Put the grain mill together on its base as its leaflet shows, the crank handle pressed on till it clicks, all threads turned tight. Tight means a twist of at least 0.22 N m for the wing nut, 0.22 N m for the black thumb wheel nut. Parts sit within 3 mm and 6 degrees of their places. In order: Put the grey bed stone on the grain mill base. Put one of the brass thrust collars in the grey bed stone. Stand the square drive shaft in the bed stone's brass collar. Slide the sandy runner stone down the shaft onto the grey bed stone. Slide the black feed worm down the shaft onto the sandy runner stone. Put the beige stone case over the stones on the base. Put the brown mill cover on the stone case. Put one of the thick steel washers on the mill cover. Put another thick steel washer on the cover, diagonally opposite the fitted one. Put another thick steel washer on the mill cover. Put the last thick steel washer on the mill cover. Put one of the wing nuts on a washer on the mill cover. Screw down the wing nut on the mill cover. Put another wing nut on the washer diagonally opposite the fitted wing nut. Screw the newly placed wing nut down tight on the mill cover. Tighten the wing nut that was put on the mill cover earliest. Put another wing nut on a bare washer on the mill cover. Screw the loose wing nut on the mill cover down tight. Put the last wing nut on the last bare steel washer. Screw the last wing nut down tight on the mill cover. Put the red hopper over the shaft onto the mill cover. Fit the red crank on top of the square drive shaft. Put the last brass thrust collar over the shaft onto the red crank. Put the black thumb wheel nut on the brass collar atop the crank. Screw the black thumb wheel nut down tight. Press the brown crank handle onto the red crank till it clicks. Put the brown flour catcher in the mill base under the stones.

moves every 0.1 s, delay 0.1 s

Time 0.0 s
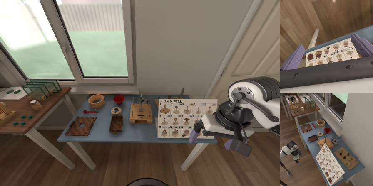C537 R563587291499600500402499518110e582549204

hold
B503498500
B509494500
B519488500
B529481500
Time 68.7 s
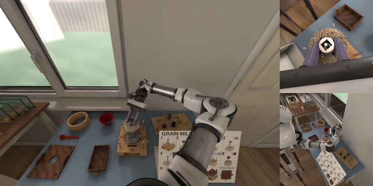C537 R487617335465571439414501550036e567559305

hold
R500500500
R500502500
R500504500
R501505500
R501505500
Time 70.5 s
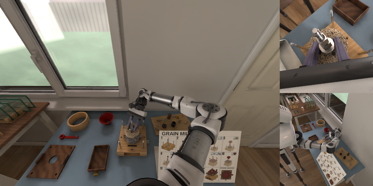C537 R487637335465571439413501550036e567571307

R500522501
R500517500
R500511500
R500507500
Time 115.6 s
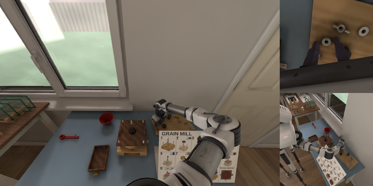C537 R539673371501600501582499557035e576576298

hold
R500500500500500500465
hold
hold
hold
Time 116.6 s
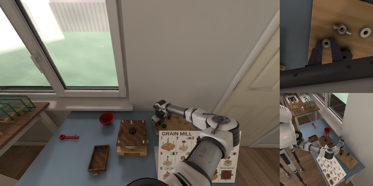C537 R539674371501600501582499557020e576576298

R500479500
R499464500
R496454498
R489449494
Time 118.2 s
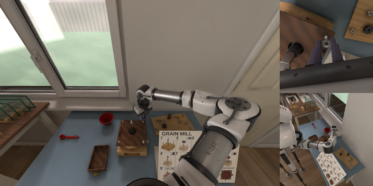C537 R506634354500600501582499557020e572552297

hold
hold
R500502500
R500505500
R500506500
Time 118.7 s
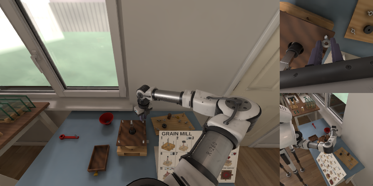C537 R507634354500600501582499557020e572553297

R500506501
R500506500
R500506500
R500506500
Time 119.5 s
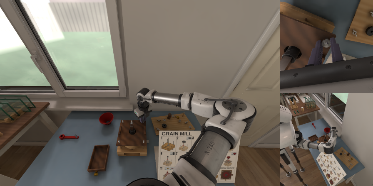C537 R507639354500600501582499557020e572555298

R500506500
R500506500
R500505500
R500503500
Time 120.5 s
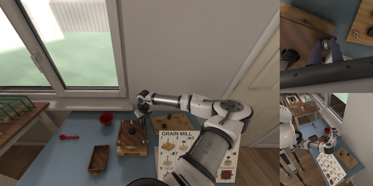C537 R507642355500600501582499557029e572557298

hold
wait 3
R500490500
R500478500
R501463501
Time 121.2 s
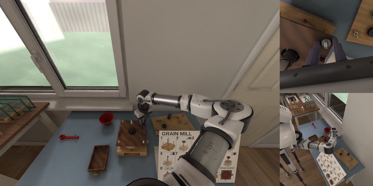C537 R507640354500600501582499557029e572554297

R504456503500498500506
R516464510500492500500
R528482517500487500500
R536507521500484500500
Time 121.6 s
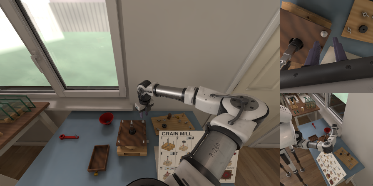C537 R511625357500600501578499563035e574549293

R537526522500483500500
R537536522499483500500
R536537522500483500500
R536537522500483500500
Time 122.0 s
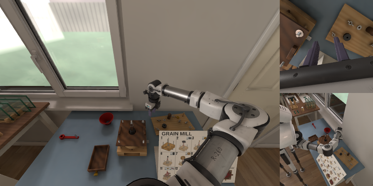C537 R526635367500600500560500580035e577560293

R536537522500483500500
R536537522501483499500
R536537521501484499500
R535535521500484500500
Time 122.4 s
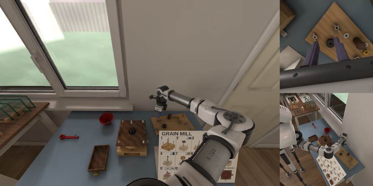C537 R541650376500600501539499592035e577571296

R533533520500485500500
R525526516501488500500
R516518511501492499500
R508508506501496499500
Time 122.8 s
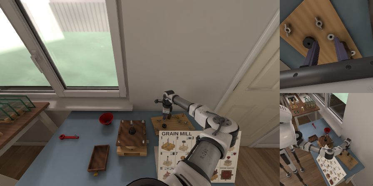C537 R554662384500600501520499598035e575579299

R503502502
hold
R500500500500500500500
hold
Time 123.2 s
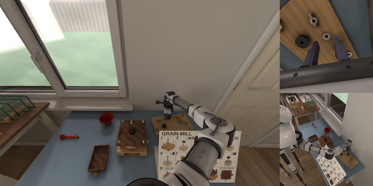C537 R555664385500600501518499598035e575580299

R499501500
R500506500
R500513500
R500519501
R500520501
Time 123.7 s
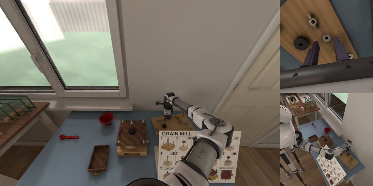C537 R555668385500600501518499598035e574582300

R500517500
R500511499
R500505500
hold
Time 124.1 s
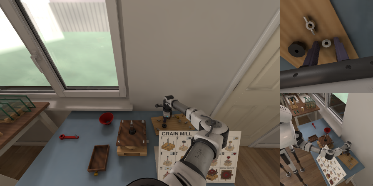C537 R555674385500600501518499598035e573585301

hold
R500500500500500500465
hold
hold
hold
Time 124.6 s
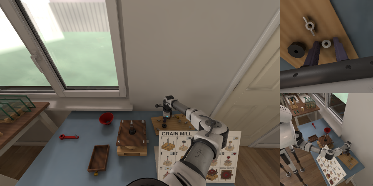C537 R555674385500600501518499598020e573585301

hold
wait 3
R500490500
R500478500
R501463500
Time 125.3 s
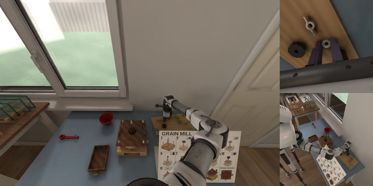C537 R555671385501600501518499598020e574583300

R500453499
R497447497
R492447494
R486449490
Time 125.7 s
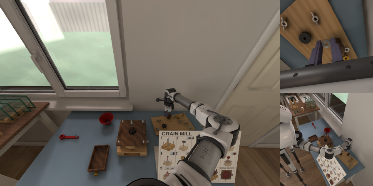C537 R554651384501600501518498598020e576571297

R480452485
R474458479
R468465475
R463473472
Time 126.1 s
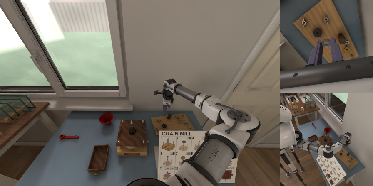C537 R545633377501600501518499598020e578559292

R460478470
R459481469
R458482468
R458483468
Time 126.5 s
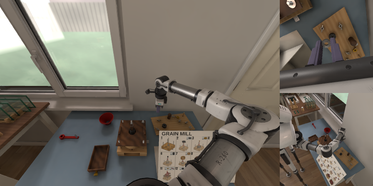C537 R528623364501600501518499598020e578551288

R458483468
R458483469e497496502
R458482469e498504506
R458483469e495499508
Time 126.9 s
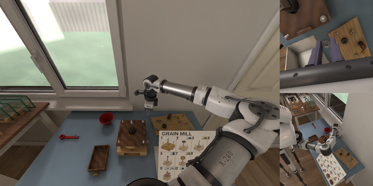C537 R511616350500600501519499598020e577548289

R458483469e490492510
R458483468e490501515
R459482468e488502517
R459484468e484496518
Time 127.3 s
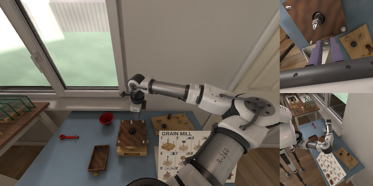C537 R493609336500600500518500598020e572547294

R458487468e481502524
R459498469e479506527
R462513472e477503525
R473531480e482506520
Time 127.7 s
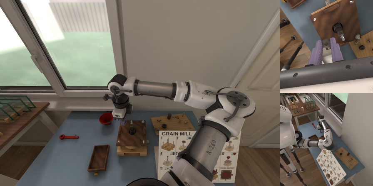C537 R476606323500600500518500598020e563548304

R484544488e488515517
R493551495
R498550498
R500539500
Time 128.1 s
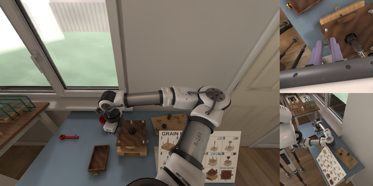C537 R470625318500600499518501598020e559555310

R500526500
R500512500
hold
hold
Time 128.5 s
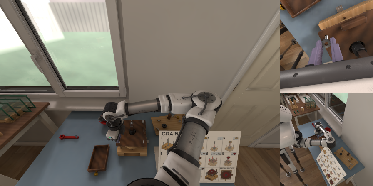C537 R470634318500600499518501598020e559558312

R501500500
R501503500
R500505500
R499506500
R500506500
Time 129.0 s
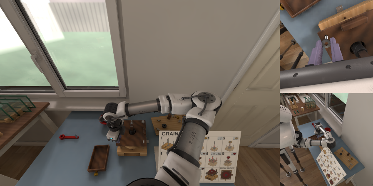C537 R470635318500600500518500598020e559559312

R500506500
R500505500
R499505500
R499506500
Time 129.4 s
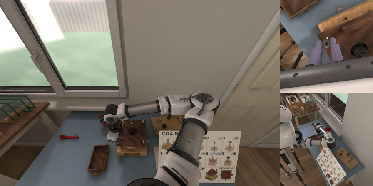C537 R471638318500600499518500598020e559560312

R500506500
R500506500
R500506500
R500506500
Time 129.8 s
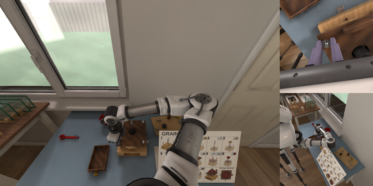C537 R470640318500600499518501598020e558561313

R500506500
R500506500
hold
hold
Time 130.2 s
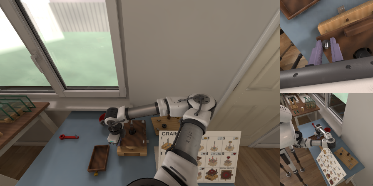C537 R470643318500600499518501598020e558563313

R500501500500500500510
hold
hold
hold
hold
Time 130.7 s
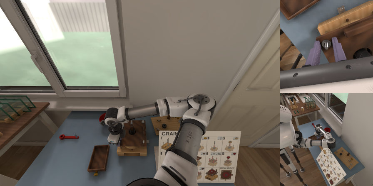C537 R470643318500600499518501598029e558563313

hold
hold
hold
R500490500
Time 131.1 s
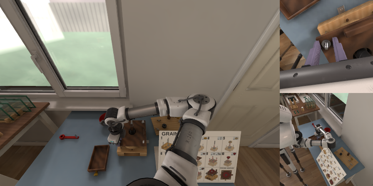C537 R470643318500600499518501598030e558563313

R500478500
R501462500
R502452501
R504446503
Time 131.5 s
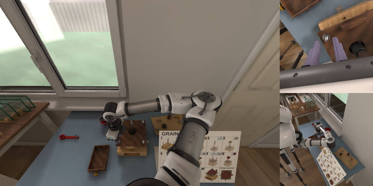C537 R471628318500600500518500598030e560555310

R508446506
R515448510
R522452515500500500505e516490480
R530461522
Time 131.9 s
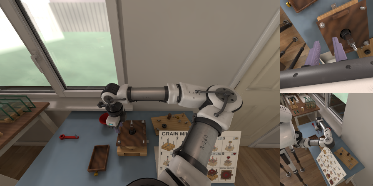C537 R476607323500600500518500598030e565547303

R538472527
R543484530
R545495531
R546505532
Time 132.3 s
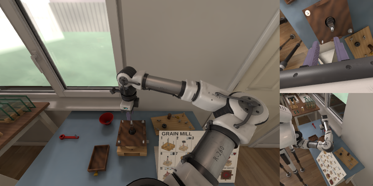C537 R493599335499600500518500598035e574550294

R546511533
R545515532
R544516531
R544517531
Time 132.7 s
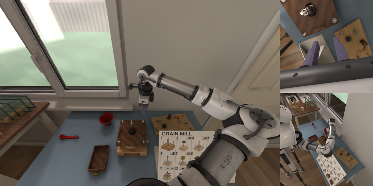C537 R511604348499600500518500598035e579556289

R544518531
R544518531
R544518531
R544517532
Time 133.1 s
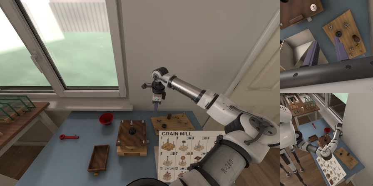C537 R530611362500600500518500598035e582562287

R544517532
R544517532
R543517531
R543518531
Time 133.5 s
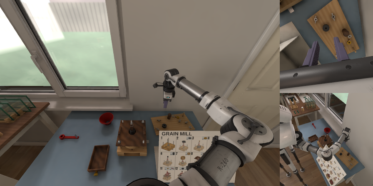C537 R549618375500600500518500598035e581566290

R543518532
R542520532
R541524530
R536532527
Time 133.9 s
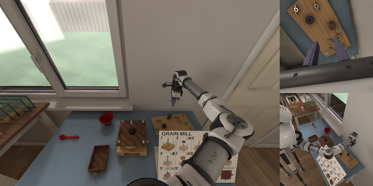C537 R567626388500600501518499598035e576571297

R530540523
R520548516
R512553510
R505554505
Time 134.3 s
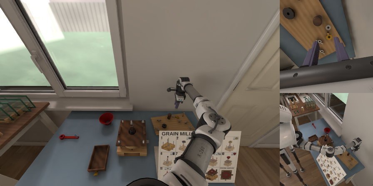C537 R577645395500600501518499598035e570581304

R501552503
R499541501
R499528501
R499513501500500500500
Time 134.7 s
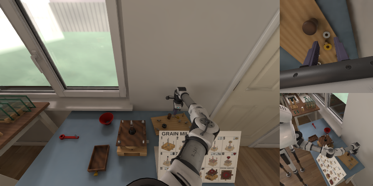C537 R577662396501600502518498598035e567590306

hold
R500500500
hold
hold
Re500493502
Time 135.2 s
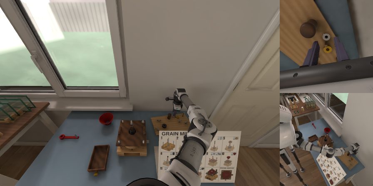C537 R577663396501600501518499598035e567590306

Re500485502
R499499501e498480505
Re497480505
Re496481505
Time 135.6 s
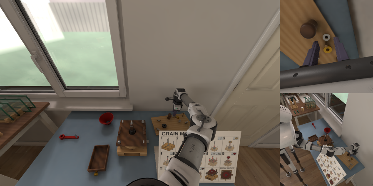C537 R577663396501600501518499598035e566583308

R499500500500499500500e495482506
Re494482507
hold
hold
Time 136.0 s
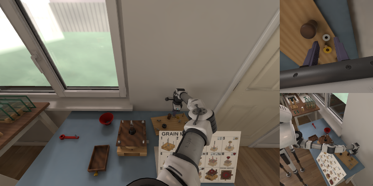C537 R577664396501600501517499598035e564577310

Re491485508
R500500500
hold
hold
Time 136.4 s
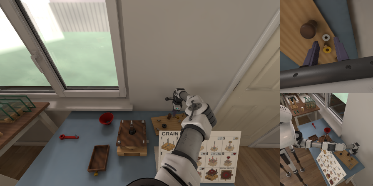C537 R577663396501600501518498598035e562573312

hold
R501507500
R502514499500501500500e503516499
R502519499
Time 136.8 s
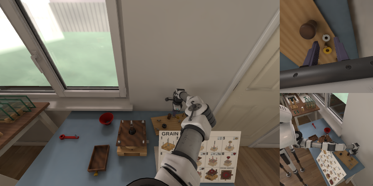C537 R577666396501600501518498598035e562576312

R503520499e501521499
R501516500e500517498
R500512499e500511499
hold
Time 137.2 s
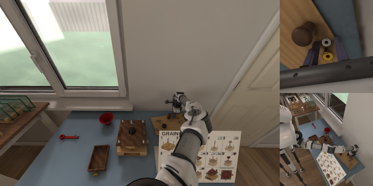C537 R578673396501600501518499598035e562583311

R500502500
hold
R500500500500500500465
hold
hold
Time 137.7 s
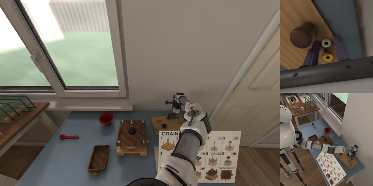C537 R578673396501600501518498598032e562583312

hold
hold
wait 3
R500491500
R500480500
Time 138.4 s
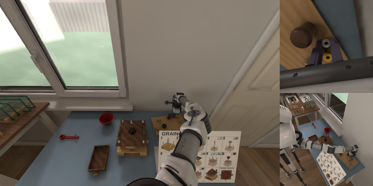C537 R578673396501600501518499598019e562582311

R501465500
R500455500
R497449497
R494449493
